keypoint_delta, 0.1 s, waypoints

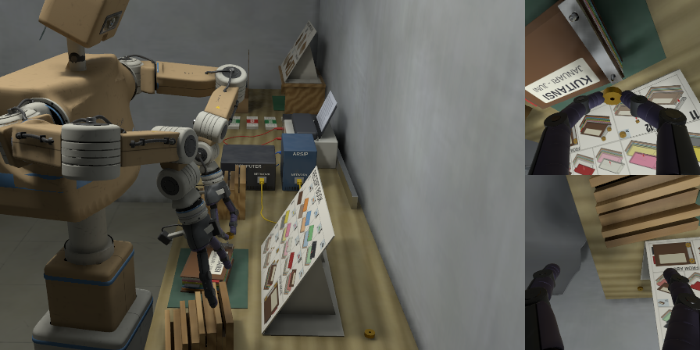R -72 658 1046, 34 94 -5, 14 0 99, 126, tips 0 -72 146, 0 72 147. L -75 760 1453, 29 94 -17, 51 0 86, 18, tips 0 17 145, 0 -17 146. Base. Camera 859, 1 37 93, 100 -2 0

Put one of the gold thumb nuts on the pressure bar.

R500500499500500505499501496t500500500i500500500 L500500500493499488508499513t500490496i500516494 B500500500
